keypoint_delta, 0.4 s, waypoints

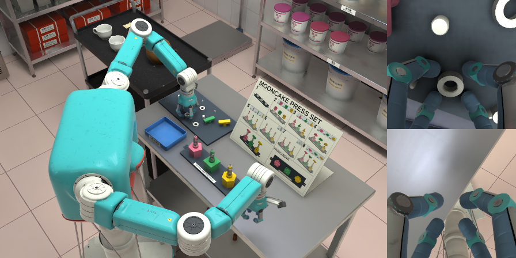R 199 1236 812, -1 100 0, -92 -1 -39, 27, tips 0 -20 123, 20 0 123, 0 20 123, -20 0 123. L -36 1315 1416, 0 100 0, 93 0 36, 34, tips 0 24 123, 24 0 123, 0 -24 123, -24 0 123. Base. Camera 1339, 0 71 71, 100 1 0

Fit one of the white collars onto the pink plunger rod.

R500500500504500502496500498t500500500i500500500m500500500r500500500 L499501500492500496510501503t500495500i495500500m500505500r504500500 B500500500
